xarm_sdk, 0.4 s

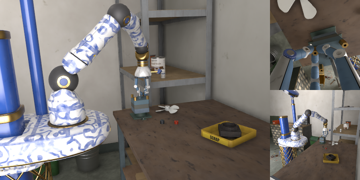R 459 283 120, 0 -1 -100, -72 -70 0, 8, tips 0 -11 146, 10 6 146, -11 6 146. Base. Camera 118 -959 420, 22 95 -21, 97 -24 -5
arm.set_servo_cartesian([459.1, 283.3, 120.2, 179.9, -0.3, -45.8])
arm.set_gripper_position(46)
arm.move_thumb(0.0, -11.2, 146.4)
arm.move_index(10.4, 5.8, 146.2)
arm.move_middle(-10.8, 6.1, 146.1)
base.move(0.0, 0.0, 0.0)

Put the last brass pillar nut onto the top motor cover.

arm.set_servo_cartesian([459.6, 283.6, 120.1, 173.5, -2.5, -62.1])
arm.set_gripper_position(0)
arm.move_thumb(0.0, -1.1, 140.7)
arm.move_index(-3.0, -1.6, 138.0)
arm.move_middle(2.3, -1.4, 138.0)
base.move(-0.1, 0.0, 0.0)
